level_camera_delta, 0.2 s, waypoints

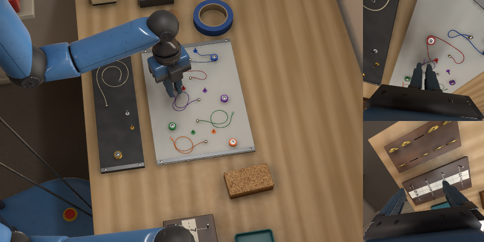R -35 1279 317, 0 100 0, 7 0 100, 94. L -49 1333 815, 8 98 -15, 90 -1 43, 13. Base. Camera 1372, -2 88 48, 100 2 0

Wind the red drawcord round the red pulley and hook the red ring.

R500500500 L501509501500488500500 B500500500
